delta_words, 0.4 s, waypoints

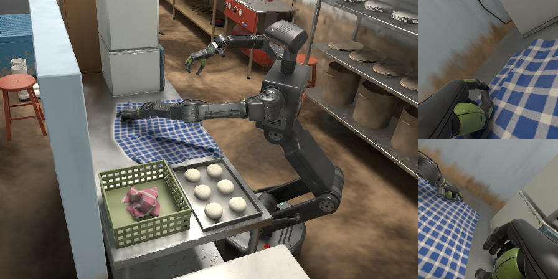R -33 817 1910, -26 96 -6, -94 -26 -19, 32, tips 15 24 124, 21 70 125, 4 70 125, -13 70 122, -28 72 109. L -364 1021 1660, -35 92 15, 85 38 -36, 0, tips 33 -78 94, 29 -112 120, 6 -40 63, -10 -38 59, -22 -37 54. Camera 1804, 4 55 84, 100 -7 0

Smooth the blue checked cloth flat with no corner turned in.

R left 1 away 1 tipaway 0t500500499i500501501m500500500r500500500l500500500 L left 2 down 9 near 2 tipnear 1 tipright 1t500500500i500505502m500500500r500501499l500500500
